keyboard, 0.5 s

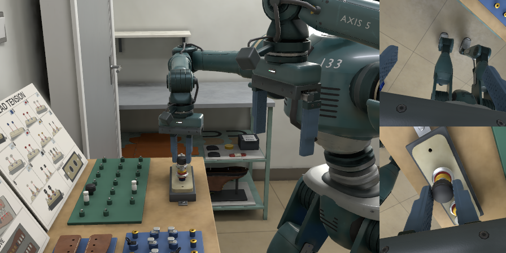R -25 419 1068, 0 100 -1, -98 0 20, 26. L 145 217 646, 0 100 0, -44 0 90, 110. Base. Camera 518, 0 30 96, 100 1 0

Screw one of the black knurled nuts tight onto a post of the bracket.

R> e25 x9
